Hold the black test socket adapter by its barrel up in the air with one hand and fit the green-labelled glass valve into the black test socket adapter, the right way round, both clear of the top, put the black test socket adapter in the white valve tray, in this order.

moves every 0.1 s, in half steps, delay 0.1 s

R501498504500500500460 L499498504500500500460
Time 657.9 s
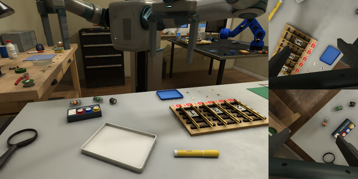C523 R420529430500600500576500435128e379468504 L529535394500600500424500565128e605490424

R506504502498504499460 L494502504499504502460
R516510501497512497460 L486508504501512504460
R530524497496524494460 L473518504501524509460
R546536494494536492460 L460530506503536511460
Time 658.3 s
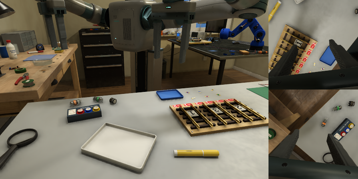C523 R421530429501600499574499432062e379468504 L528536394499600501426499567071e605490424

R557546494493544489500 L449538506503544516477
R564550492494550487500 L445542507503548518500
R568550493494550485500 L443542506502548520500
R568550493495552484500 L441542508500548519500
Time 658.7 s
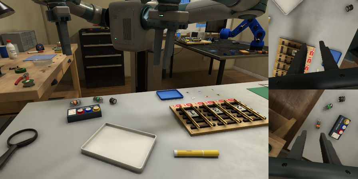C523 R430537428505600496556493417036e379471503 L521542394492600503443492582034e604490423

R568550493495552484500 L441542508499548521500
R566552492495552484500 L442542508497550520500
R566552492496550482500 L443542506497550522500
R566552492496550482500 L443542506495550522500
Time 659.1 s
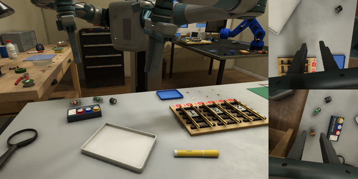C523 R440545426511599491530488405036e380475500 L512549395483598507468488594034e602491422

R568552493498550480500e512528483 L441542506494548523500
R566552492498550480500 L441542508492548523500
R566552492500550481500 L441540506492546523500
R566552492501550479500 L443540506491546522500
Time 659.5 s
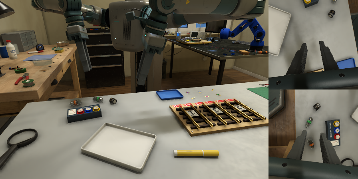C523 R450554425518597486503485401036e382479498 L503556396474596510495488599034e600491420

R565554494501550479500 L443540506490546524500
R563554494501550477500 L442542508488546523500
R561554493503548478500 L447538508489542521500
R563554494503548478500 L456530506489536520500
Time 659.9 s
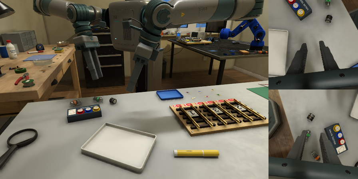C523 R460563423524595481474487404036e384484495 L494563396465593513521494598034e597492417

R561556493503548478500 L469520504493524515500
R559558494504548476500
R548556495505544478500
R534550499504536480500 L497498503499502502500
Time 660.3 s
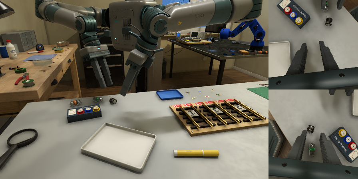C523 R470572422530593476450494414036e387490493 L489566396461591515534500594034e595493416

R519536500503524486500
R508520501501514492500
hold
hold
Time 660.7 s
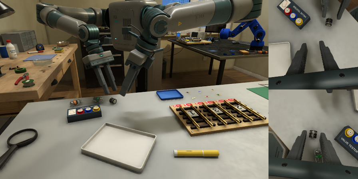C523 R473578421533591474438500421036e387496492 L489566397460591515534500594034e595493416

L501498503
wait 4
R501496504 L500496506
hold
hold
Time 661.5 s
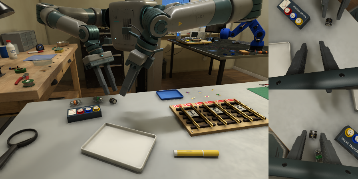C523 R473578421533591474438500422036e387496492 L489566397460591515534500594034e595493416

R499496504
hold
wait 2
R499510502
R499522502
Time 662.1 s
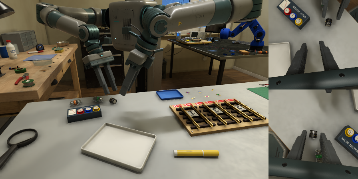C523 R473577421533591474438500422036e387496492 L489566397460591515534500594034e595493416

R500538500
R502544501
R502546501
R499540502500500500500
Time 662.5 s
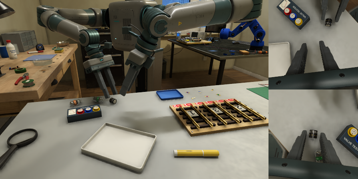C523 R473583421533591474438500422036e387499491 L489566397460591515534500594034e595493416

R499530502e506520496
R499520502e506512496
R499510502
hold
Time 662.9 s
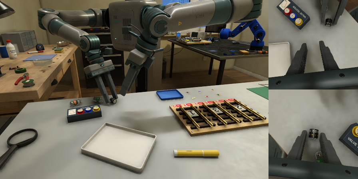C523 R473588421533591474438500422036e388502491 L489566397460591515534500594034e595493416

hold
hold
R501498504500500500491
hold
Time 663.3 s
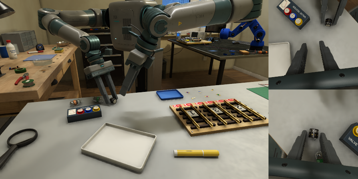C523 R473589421533591474438500422034e388503491 L489566397460591515534500594034e595493416

R499498502500500500491
R499498502
hold
hold
R501498503500500500491
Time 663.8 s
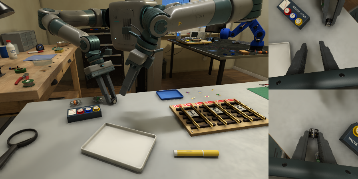C523 R473589421533591474438500422024e388503491 L489566397460591515534500594034e595493416

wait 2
R499482504
R496462505
R481430513502500501500
R462408525503502503500 L496496505
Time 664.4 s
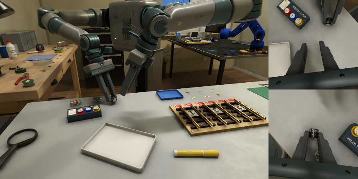C523 R473586421533591474438500422024e388501491 L489566397460591515534500594034e595493416

R436404540505502504500 L481498519
R414412556509502505500 L461502535
R396428564508502507500 L434506560
R386440570510502508500e426450570 L410512580
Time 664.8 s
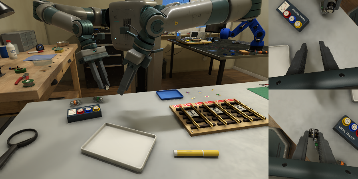C523 R463572427531592476437501422024e381492496 L486566400460591515534500594034e594492415

R383452573510502508500e427456575 L392514595
R384460571510502508500e430464576 L386520601
R402472560e442476565 L385524603
R425482547505500504500 L391530601e374486454
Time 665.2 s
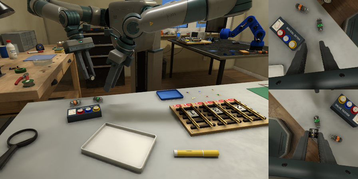C523 R445565437527594480436502423024e369484508 L470569413461591514534500594034e581488408

R456490530 L411540584
R478494516503500503500 L435544561
R491496508 L463534536
hold
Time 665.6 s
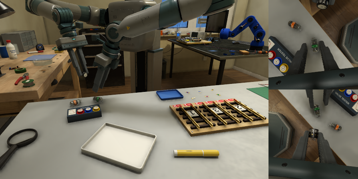C523 R438563441526595482436502423024e363482514 L456576425461591515534500594034e563487402

hold
hold
hold
hold
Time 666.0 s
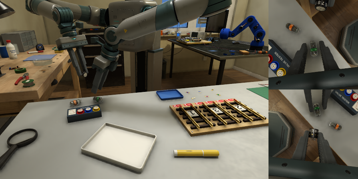C523 R438563441525595482436502423024e364482514 L455577426460591515534500594034e560488401

L500510500
L501524498
L501538498
L501548498
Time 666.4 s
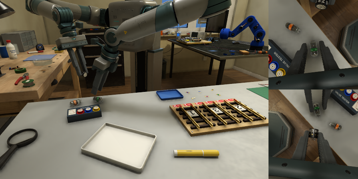C523 R438563441525595482436502423024e364482514 L455579426460591515534500594034e560488401

L500548500
L502544501
L501532503
L501522503
